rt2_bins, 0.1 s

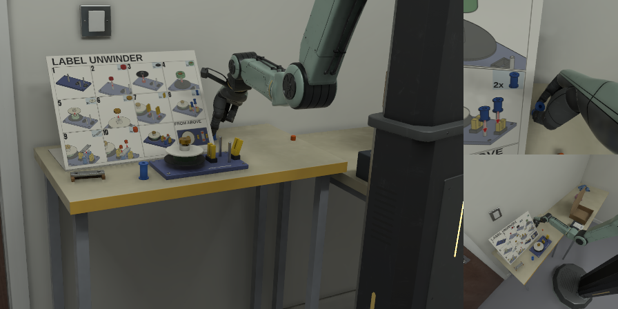R 724 -140 886, 19 22 -96, 77 -64 1, 4, tips 20 38 148, 22 70 150, 8 52 86, -13 48 76. Base. Camera -688 893 1372, 75 -59 -31, -61 -79 4

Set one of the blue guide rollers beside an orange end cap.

0 124 128 132 128 128 128 255 128 128 128 128 128 128 128 128 127 128 128 128 128 128 128
